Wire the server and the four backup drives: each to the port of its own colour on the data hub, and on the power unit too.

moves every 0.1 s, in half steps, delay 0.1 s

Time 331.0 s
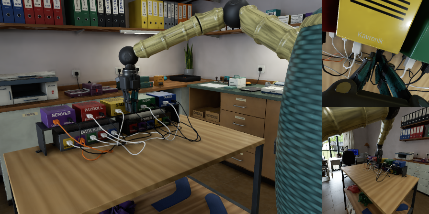C514 R465564522500600501581500559012e578466512

R494500506501500503500
hold
hold
R493500508
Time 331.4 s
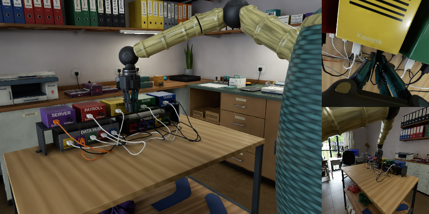C514 R465564523499600501581500558012e578467512

R490500513
R487500516
R486502517
R489502512
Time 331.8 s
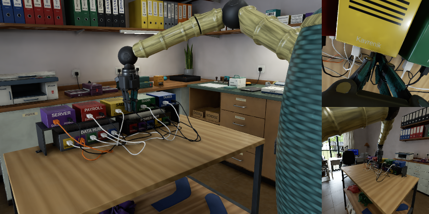C514 R464564524500600500581500558012e577467512

hold
hold
R494502506
R499502502503498504520
hold
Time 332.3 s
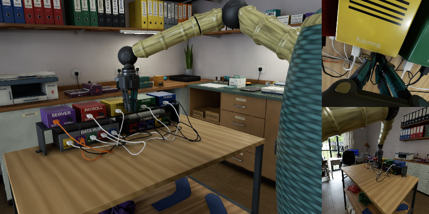C514 R464564524500600500581500558012e576467512

R498500499
Re501504503
R502494497
R508480491
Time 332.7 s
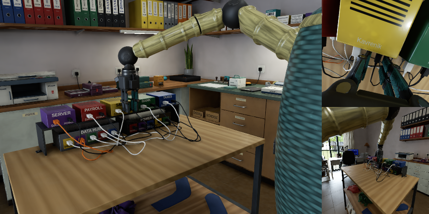C514 R463564524499600501581500559032e577467512

R516460479
R526442462e533466493
R537434445501500498526e543460492
R548436431499500497500e550456489
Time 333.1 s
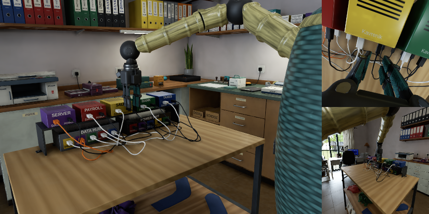C514 R467556519498600501581501559032e582462511

R554442420e555454487
R559444416e555456487
R559444416e554460485
R556448417e551464483
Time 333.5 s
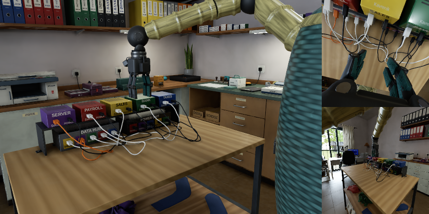C514 R478543503499600501581500559058e594452509

R554452420497500498500e545468484
R542460437e535474487
R529472457e521484491
R514486478
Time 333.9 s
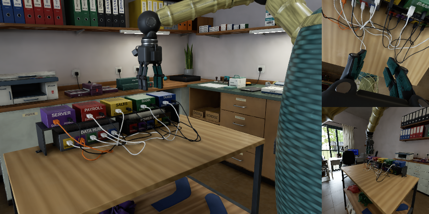C514 R490533486499600501581500559058e605445505

hold
hold
hold
R499500497
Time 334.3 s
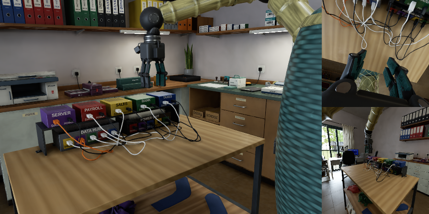C514 R491531484499600500581500559058e606444505

hold
hold
hold
hold
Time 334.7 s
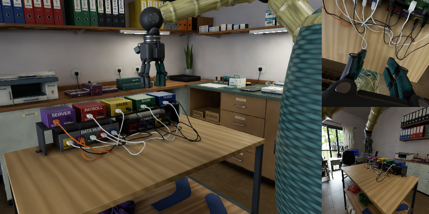C514 R491531484500600500581500559058e606444505

hold
hold
hold
hold
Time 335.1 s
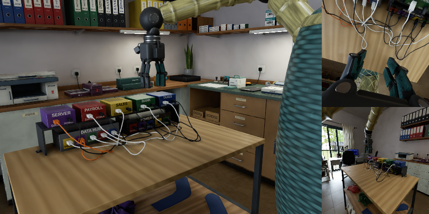C514 R491531484500600500581500559058e606444505

done
